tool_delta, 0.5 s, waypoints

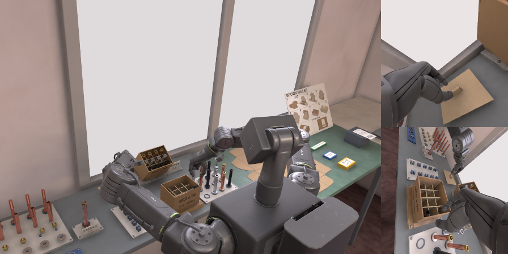R 91 807 1121, 6 100 0, -99 6 13, 12, tips 13 22 104, 13 57 105, 5 37 59, -8 34 51, -18 34 46. L -260 888 1153, -6 100 8, 68 10 -73, 9, tips 13 -24 105, 13 -54 106, 6 -36 63, -8 -34 56, -18 -33 50. Base. Camera 952, 4 46 88, 100 -8 0

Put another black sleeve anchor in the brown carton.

R397454513492500500499t500500501i500500500m500499504r500500504l501499504 L501500500500500500500t500500500i500500500m500500500r499500500l500500500 B500500500
